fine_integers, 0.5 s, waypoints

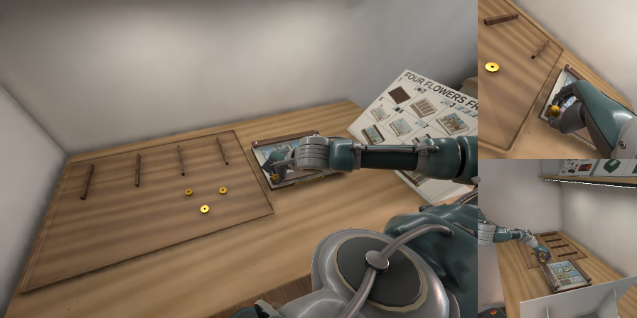R 348 -392 63, 0 1 -100, 93 -36 -1, 24, tips 15 28 125, 24 66 126, 6 67 125, -10 40 65, -22 39 59. Base. Head -38 46. Camera 114 -55 557, 55 -42 -72, -61 -79 0
34798,-39185,6303,-25822,-17668,-44,2396,1508,2758,12468,2383,6575,12554,621,6732,12521,-992,4046,6529,-2167,3938,5920,0,0,0,-6621,8044

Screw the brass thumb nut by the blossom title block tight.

34816,-39175,6283,-25806,-17678,-56,257,1700,5109,11673,2256,5331,12198,575,5534,12118,-992,4044,6409,-2063,3936,5762,31,0,0,-6510,8050
